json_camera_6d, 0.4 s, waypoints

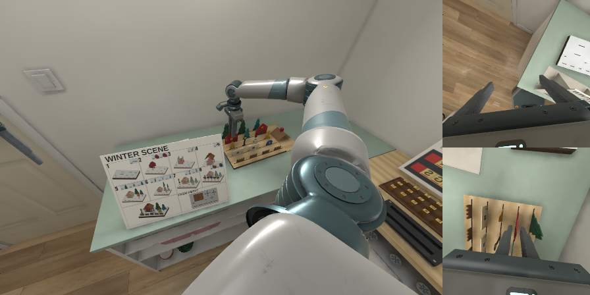R 63 -79 867, 0 72 70, -38 -64 66, 22. L -571 73 389, 0 72 69, 61 -55 57, 128. Base. Head -47 44. Camera 633, 0 -72 -70
{"right": {"position": [0.063, -0.079, 0.867], "rotation": [-0.923, 0.268, -0.275, -0.384, -0.644, 0.661], "gripper": 0.022}, "left": {"position": [-0.571, 0.073, 0.389], "rotation": [-0.789, -0.427, 0.441, 0.614, -0.547, 0.570], "gripper": 0.128}, "base": [0.000, 0.000, 0.000], "head": [-0.822, 0.769]}

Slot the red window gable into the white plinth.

{"right": {"position": [0.063, -0.077, 0.868], "rotation": [-0.923, 0.268, -0.276, -0.384, -0.644, 0.662], "gripper": 0.000}, "left": {"position": [-0.571, 0.073, 0.389], "rotation": [-0.789, -0.427, 0.441, 0.614, -0.547, 0.570], "gripper": 0.128}, "base": [0.000, 0.000, 0.000], "head": [-0.819, 0.769]}
